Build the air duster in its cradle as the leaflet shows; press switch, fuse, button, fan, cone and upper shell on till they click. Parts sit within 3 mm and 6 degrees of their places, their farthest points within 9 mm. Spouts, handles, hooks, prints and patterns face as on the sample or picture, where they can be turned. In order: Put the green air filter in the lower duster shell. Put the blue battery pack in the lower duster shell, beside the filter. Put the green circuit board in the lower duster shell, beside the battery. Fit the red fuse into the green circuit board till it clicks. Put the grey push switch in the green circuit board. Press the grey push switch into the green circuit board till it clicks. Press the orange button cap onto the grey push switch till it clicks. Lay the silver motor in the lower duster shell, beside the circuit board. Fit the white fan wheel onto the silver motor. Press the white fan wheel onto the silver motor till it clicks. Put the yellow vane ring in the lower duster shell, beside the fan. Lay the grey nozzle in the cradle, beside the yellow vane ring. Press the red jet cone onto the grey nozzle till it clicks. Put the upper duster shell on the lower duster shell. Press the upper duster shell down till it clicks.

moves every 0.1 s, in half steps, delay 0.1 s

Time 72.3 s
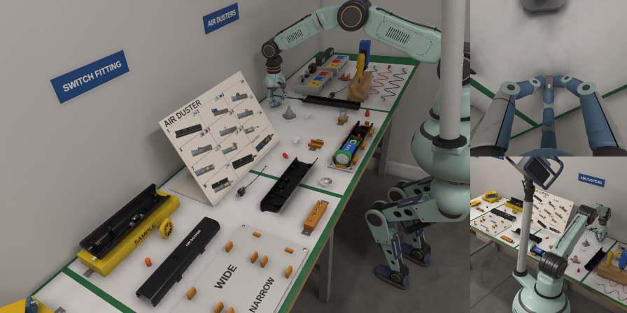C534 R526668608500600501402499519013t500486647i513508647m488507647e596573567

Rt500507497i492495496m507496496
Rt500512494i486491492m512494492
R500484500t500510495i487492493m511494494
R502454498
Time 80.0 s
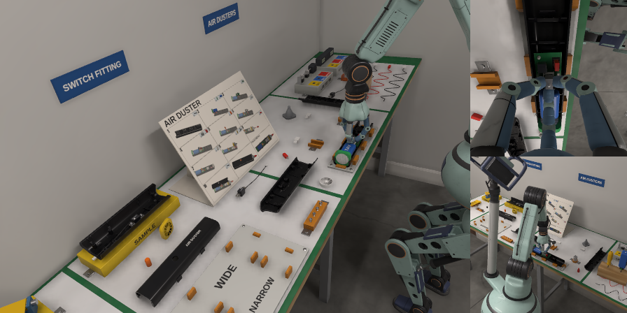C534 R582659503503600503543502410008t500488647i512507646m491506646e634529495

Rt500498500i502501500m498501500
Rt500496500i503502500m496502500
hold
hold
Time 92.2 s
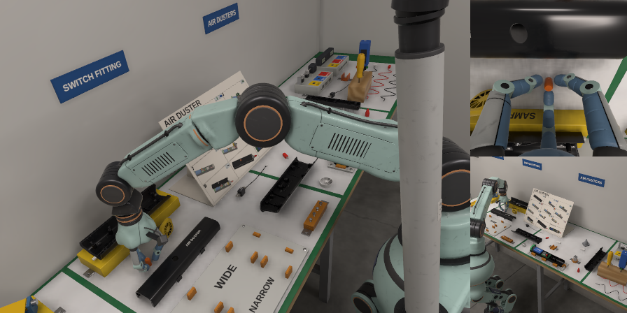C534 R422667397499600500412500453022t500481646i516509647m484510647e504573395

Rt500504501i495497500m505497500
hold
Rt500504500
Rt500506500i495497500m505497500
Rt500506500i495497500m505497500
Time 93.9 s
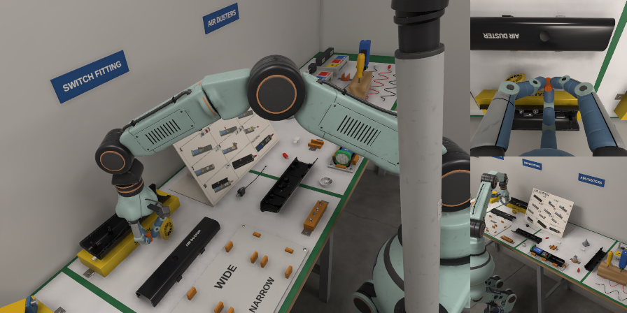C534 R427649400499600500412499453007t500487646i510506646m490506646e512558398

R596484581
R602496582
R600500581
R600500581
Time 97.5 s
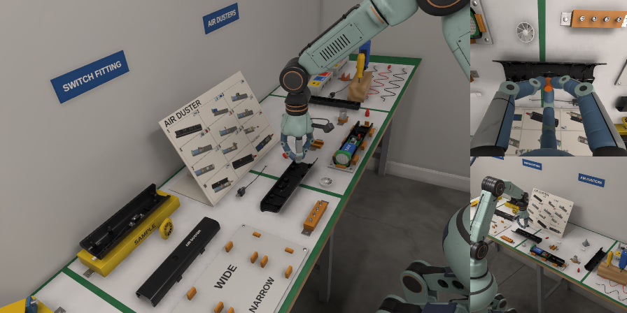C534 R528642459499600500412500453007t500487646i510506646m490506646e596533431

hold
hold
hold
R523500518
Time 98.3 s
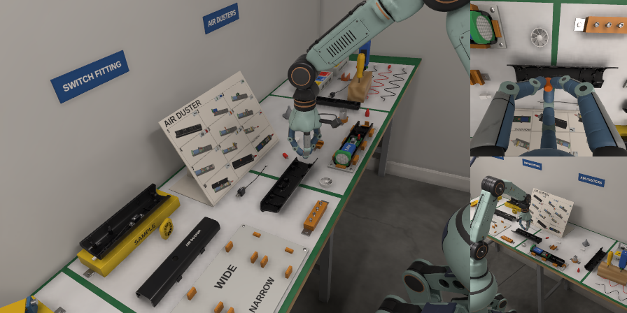C534 R537642467499600500412499453007t500487646i510506646m490506646e601531432

R591500573
R589500571
R589498571
R589500573
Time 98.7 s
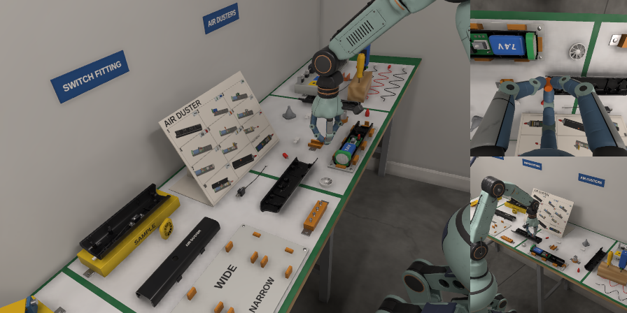C534 R557642482499600500412499453007t500487646i510506646m490506646e609528435

R587502572
R587508570
R582520564
R553540544
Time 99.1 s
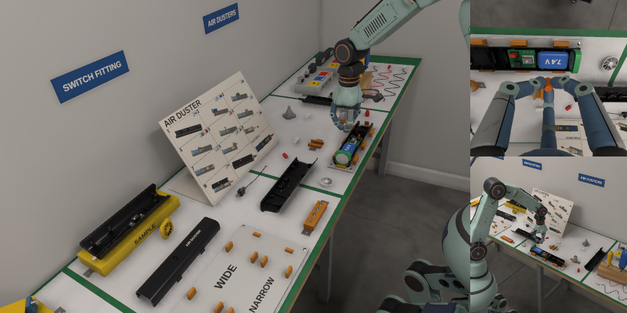C534 R573642496499600500412499453007t500487646i510506646m490506646e614528439

R522554522
R506538504
R502514500
hold
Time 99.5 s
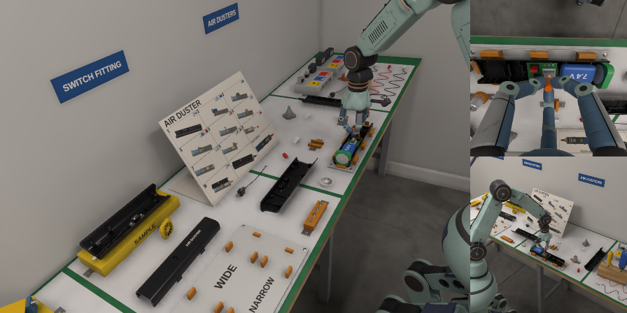C534 R583651504499600500412500453007t500487646i510506646m490506646e613531445

Ri476485481m523484482
hold
R498504498
R500508496502498500500
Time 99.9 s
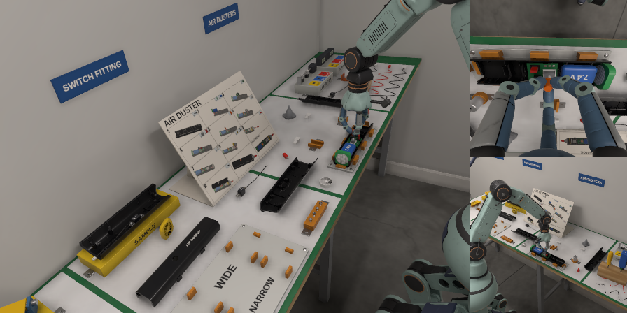C534 R583652503500600501412500453007t500487646i509505646m490505646e613531445

R500510498
R500510500
R500512500
R500512500
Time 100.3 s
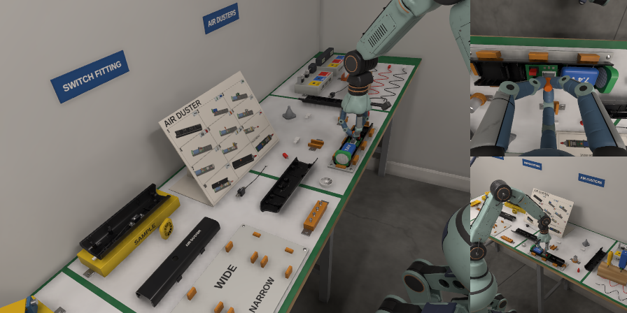C534 R583654503500600501412500453007t500487646i509505646m490505646e612532446

R500512498
R500510500
R500500500
hold
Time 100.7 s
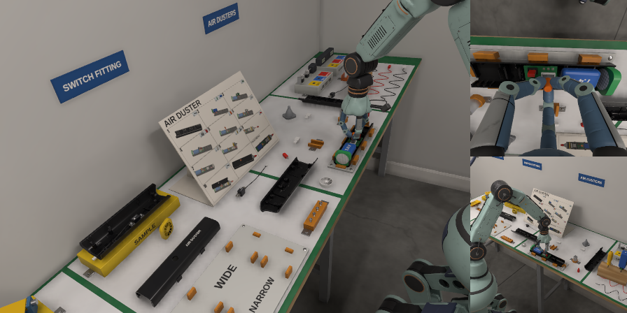C534 R583655503499600502412500453007t500487646i509505646m490505646e612533447

hold
hold
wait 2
R500510498
R500520498
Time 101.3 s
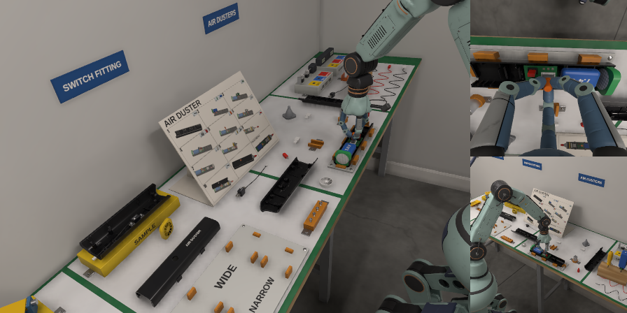C534 R583655503499600502412500453007t500487646i509505646m490505646e612532447

R500530498
R502536496m525486482
R502534496498500500500
R502530496
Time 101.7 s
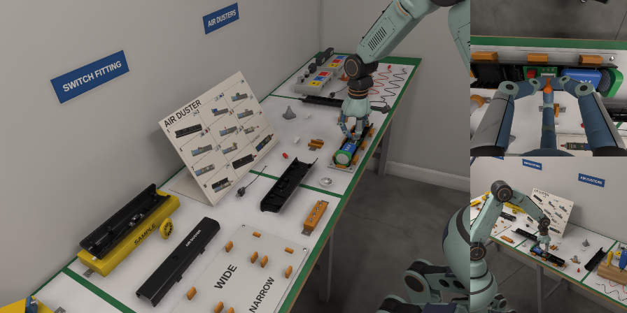C534 R583656503499600503412500453007t500487645i509505644m490505645e612533447

R500514498i477487484
R500500500
R500498500
R500500500
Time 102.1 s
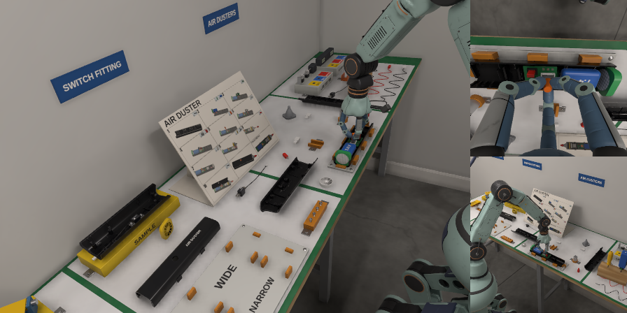C534 R583656503499600502412500453007t500487646i509505645m490505645e612533447

Ri476486482
hold
Rt500515492i481489487m519489487
Rt500505498i493496497m507496497
Rt500499500i501501500m499500500
Rt500497500i503502500m497502500
Rt500497500
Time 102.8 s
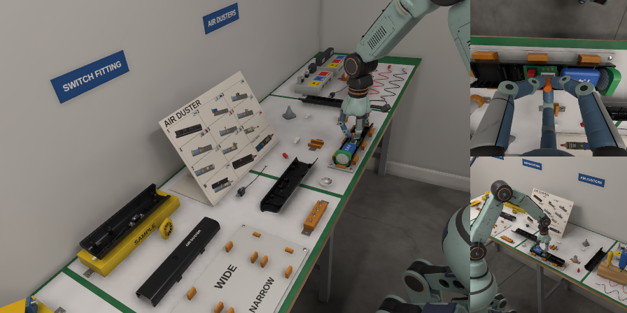C534 R583656503499600501412500453011t500485646i510506646m488506646e612533447

Ri502501500
Rt500499500m499501500
Ri503501500m498501500
R500496500t500499500i503502501m497502501
R500482500i503502501
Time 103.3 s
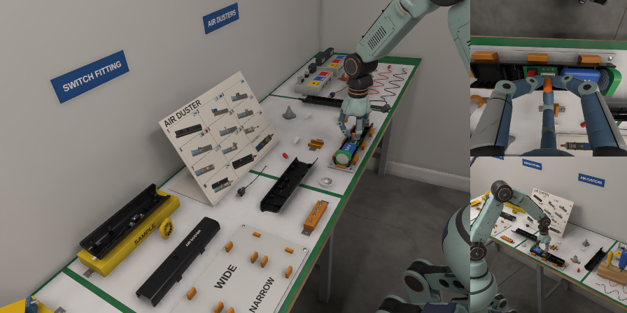C534 R583656503499600501412500453016t500483646i513507645m486508646e612533447

R500466500
R500456500t500499500
R500456500i501501500
R500470500
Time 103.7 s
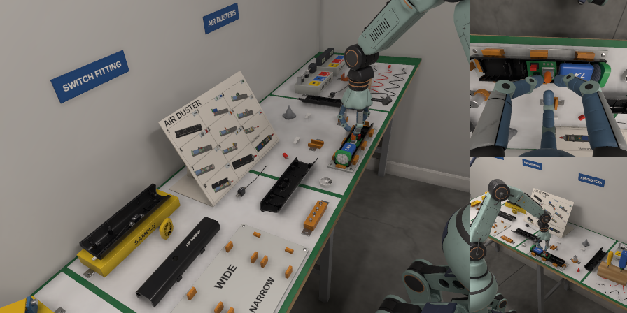C534 R583648503499600502412500453020t500482646i515509646m484509647e614530444

hold
hold
hold
R508496525508508497500t500490500i509505500m491506500
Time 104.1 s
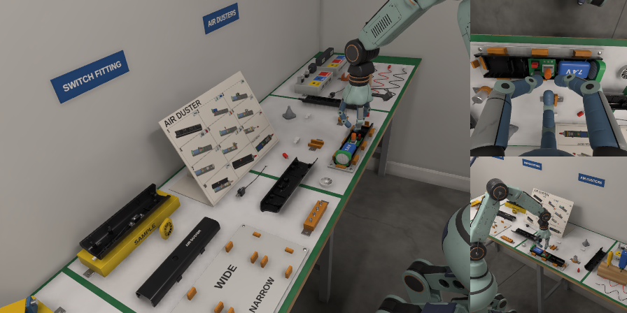C534 R583646503499600501412500453021t500481646i516510646m484509647e615529442

R518492551515516491500
R525490576521524489500m492505500
R525488592527528488500m496502500
R519490600531530486500
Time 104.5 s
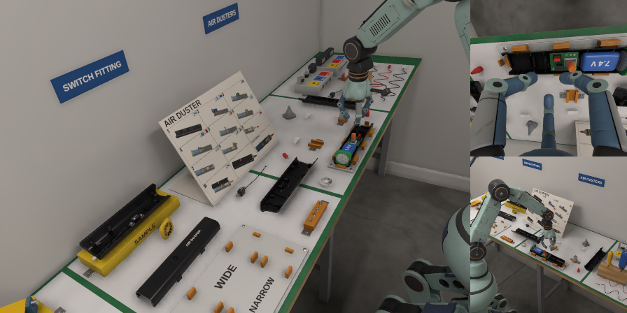C534 R588644516506599513407510466040t500472646i524514646m476514647e614530444

R511494603535532486500
R502496606537530489500
R496500606537528493500
R493518598534526494500
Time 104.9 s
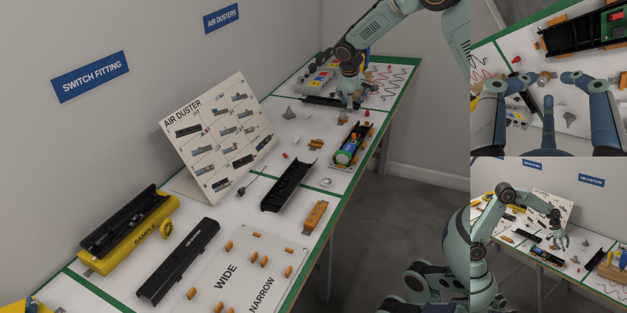C534 R590642538520592533403524492042t500471646i525515646m475515647e611536452

R492536588532524494500
R494550558522516496500
R496554526512506499500
R497538508
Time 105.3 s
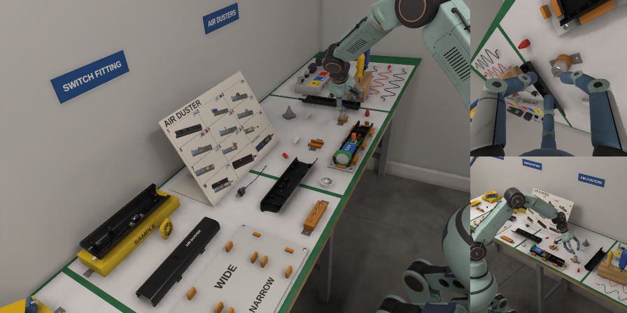C534 R590650554529584546404527511042t500471646i525515646m475515647e604546462

hold
hold
hold
R496506500
R492512499
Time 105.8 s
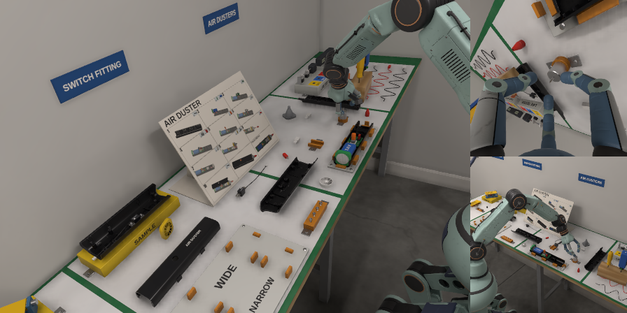C534 R589653555529583547404527511042t500471646i525515646m475515647e603549464

R494522500
R498532500
R500536500
R500534500
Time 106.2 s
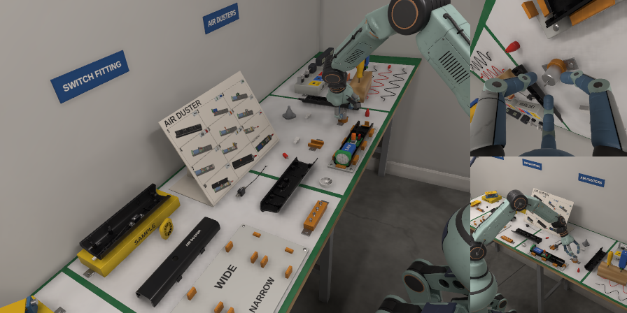C534 R588658555529583547404527511042t500471646i525515646m475515647e602551465

R500526500
R498516500
hold
hold
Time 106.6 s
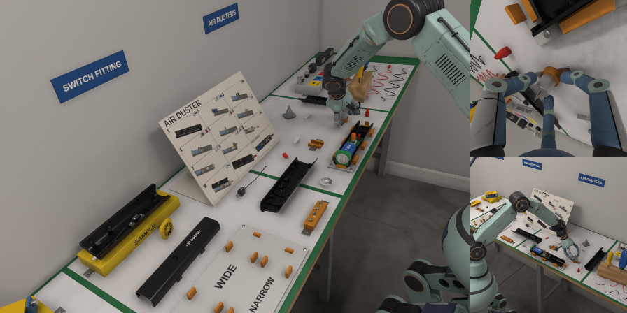C534 R588663555529583547404527511042t500471646i525515646m475515647e600554467

hold
Rt500504501i497498501m504497500
hold
Rt500504500i496498500m504498500
Rt500506500i495497500m505498500
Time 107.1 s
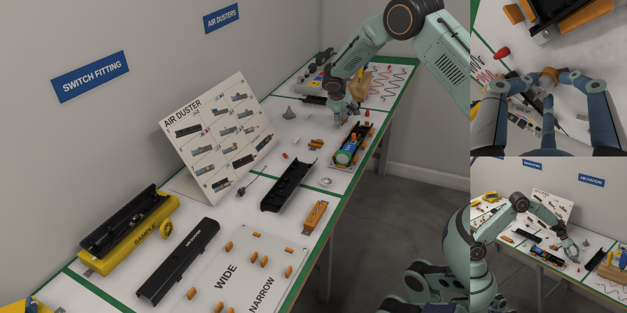C534 R588663555529583547404527511035t500475647i522513647m478512647e600554467

Rt500506500i495497500m505498500
Rt500501500m501500500
Rt500499499i495497500
R500502500i495497500
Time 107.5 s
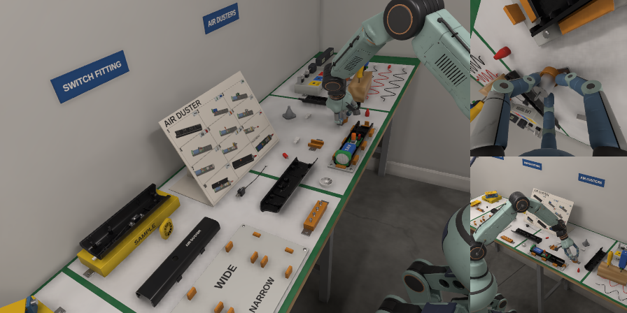C534 R588663555529583547404527511029t500477648i518510647m479513647e600554467

Ri495497499
Ri495497500
Ri494497500
Rt500504499i495497498m505496498
Rt500506498i492495495m508494497
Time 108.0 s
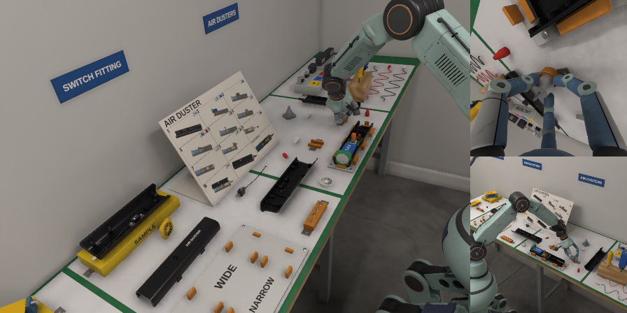C534 R588663555529584547404527511028t500475647i514508648m479513647e600554467

Rt500506498
R502484502t500507497i490494494m509494496
R504454500498500502500t500508497i489494494m509494496
R507434490485502509500t500509497m509492495
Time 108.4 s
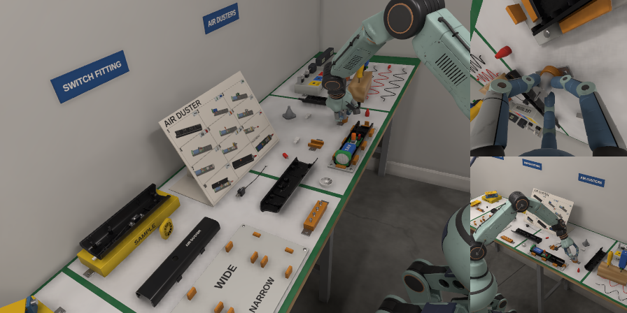C534 R588661555529584547404527511021t500477646i509505644m482512646e601554467

R512436473466502520500t500510497m510491495
R515454461454502529500t500510496i495497498m511490494
R513474457447500534500t500511495i494497497m512488493
R513488457447500536500i494496497
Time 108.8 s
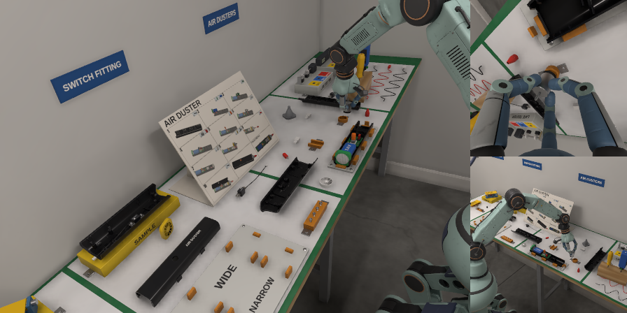C534 R590650548514596523401513507018t500478646i507504644m484513646e608546464

R513496457445500534500t500512495i493496496m513486492
R513500457445500534500i493495496
R513500457445502536500i493496496m513485492
R513500457445502536500
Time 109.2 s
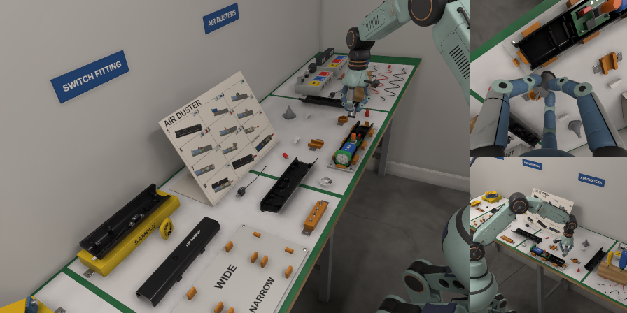C534 R592649538492599489400492505016t500479646i506503643m484512646e615548470

R515502457445500534500t500513494i495497497m512485492
R515504455445500534500
R515506455445500534500
R513516461452500531500m511484491
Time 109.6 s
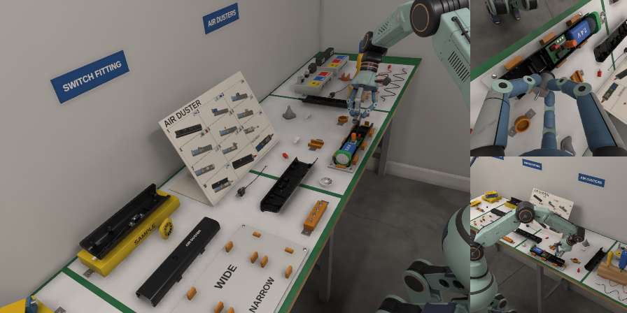C534 R594649526465579449406468515016t500478646i505503643m484511646e622558480

R508536473466500522500
R503538484481502511500
R501520492492500503500i497498498
R502504498496500502500
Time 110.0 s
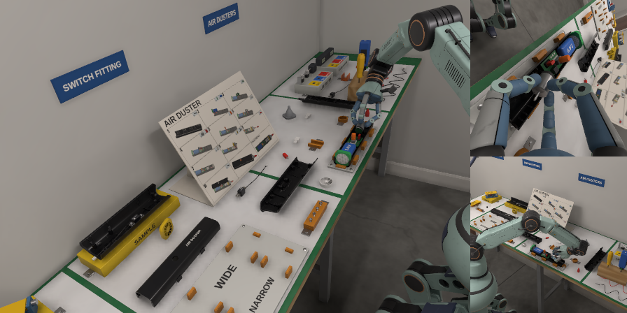C534 R595654521456561435411460523016t500478646i505503643m483511646e626570488

R500500500
hold
R498502500498500500500i498498499m511484491
R498506500492502503500
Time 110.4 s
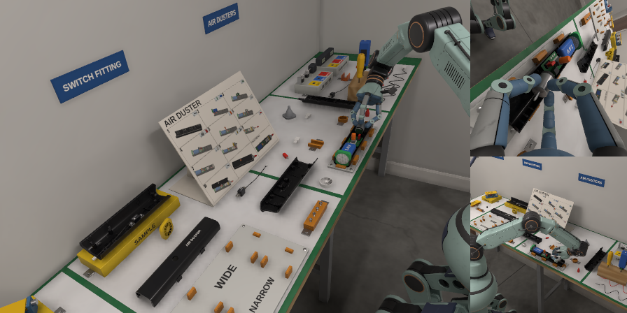C534 R595654521455560434411460523016t500478646i505503643m483511646e626572488

R496510500490502503500
R496512498492502501500i499499499m511483491
R496510498
R498510496
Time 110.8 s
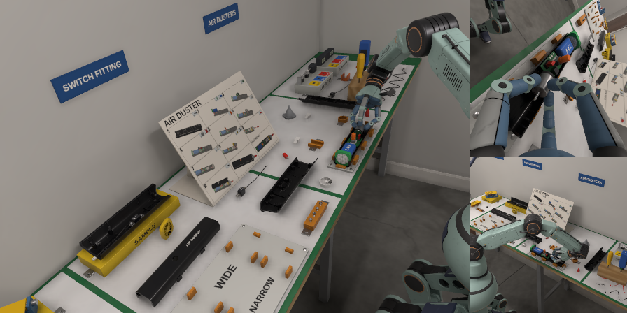C534 R595656520454555431412460527016t500478646i505503643m483510646e626576490

R498510498
R498512498
R498510498i500499500m512484491
R500500500
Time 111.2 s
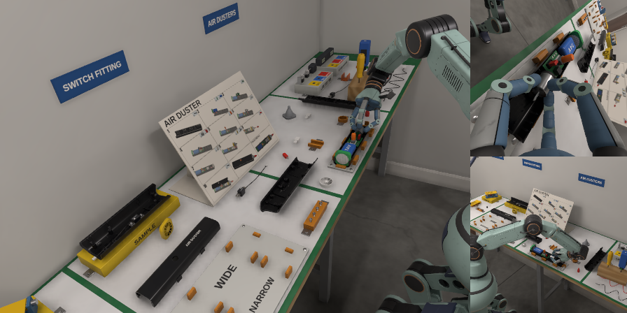C534 R594658520453555431412460527016t500478646i506503643m483511646e626577491

hold
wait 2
Rt499514493i501499500
hold
hold
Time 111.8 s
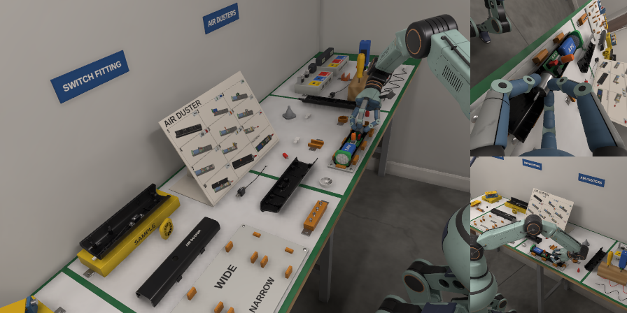C534 R594658520454555431412460527016t500478646i506503643m483511646e626577491

R500498498
hold
R498498498
hold
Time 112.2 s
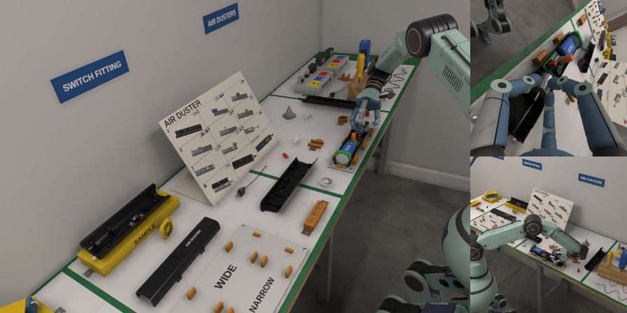C534 R594658520454555431412460527017t500478646i507503644m483511646e626576491

R496500496
hold
R500500500
hold
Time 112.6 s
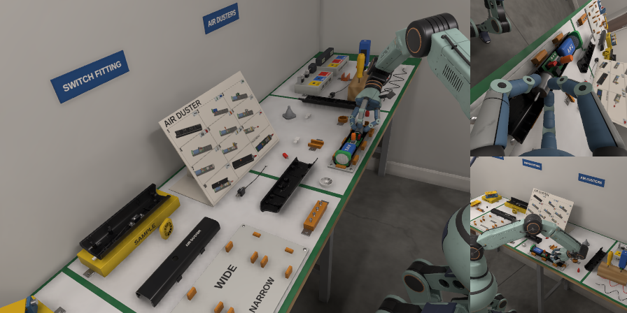C534 R594658520454556431412460527017t500478646i507502644m483511646e626576490

Rt499514494i499500500
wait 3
Rt499512495i499500500m511490493
Rt500504498m504495498
Rt500499500i501500500m499500500
